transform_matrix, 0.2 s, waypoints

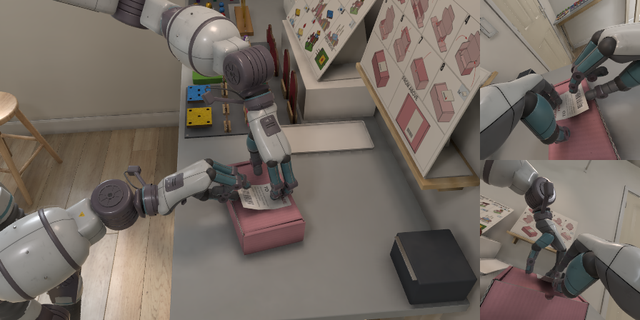R 576 -34 106, 81 16 -56, 58 -9 81, 8, tips 22 38 153, 23 79 155, 9 54 93. L 646 11 87, -1 4 -100, -45 89 4, 58, tips 21 -20 153, 29 -100 155, 5 -96 155. Base. Camera 554 -675 775, 3 74 -67, 100 -7 -2
right matrix: -0.080 0.580 0.811 0.576 0.983 -0.090 0.161 -0.034 0.166 0.810 -0.563 0.106; gripper: 0.008; thumb: 0.022 0.038 0.153; index: 0.023 0.079 0.155; middle: 0.009 0.054 0.093
left matrix: -0.895 -0.446 -0.005 0.646 -0.446 0.894 0.045 0.011 -0.015 0.042 -0.999 0.087; gripper: 0.058; thumb: 0.021 -0.020 0.153; index: 0.029 -0.100 0.155; middle: 0.005 -0.096 0.155
base: 0.000 0.000 0.000

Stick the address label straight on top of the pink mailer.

right matrix: -0.079 0.583 0.809 0.578 0.983 -0.090 0.161 -0.034 0.166 0.807 -0.566 0.104; gripper: 0.009; thumb: 0.021 0.038 0.154; middle: 0.009 0.055 0.092
left matrix: -0.894 -0.448 -0.026 0.646 -0.449 0.891 0.071 0.013 -0.008 0.076 -0.997 0.074; gripper: 0.062; index: 0.029 -0.104 0.155; middle: 0.005 -0.101 0.157
